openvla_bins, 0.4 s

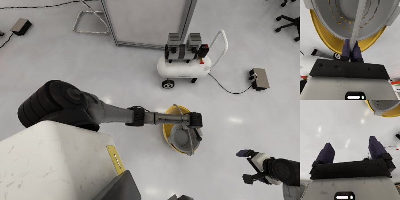R 449 290 516, 0 36 93, -51 -80 31, 94. L 246 175 786, 0 36 93, -97 21 -8, 8. Base. Camera 1172, 0 -36 -93

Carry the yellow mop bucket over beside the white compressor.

128 128 128 128 128 128 255 128 128 128 128 127 128 81 128 128 128
